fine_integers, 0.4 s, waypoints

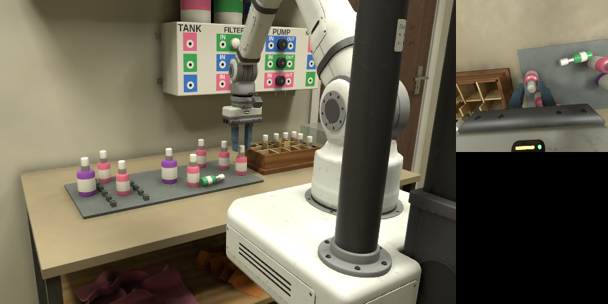R 566 -92 95, -1 0 -100, 1 100 0, 32. Base. Camera -368 515 382, 83 -50 -26, -51 -86 2
56598,-9165,9528,-123,-31357,-5,3162,0,0,0

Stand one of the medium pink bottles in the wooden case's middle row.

56620,-9149,9367,-124,-31361,-3,0,-5,0,-4
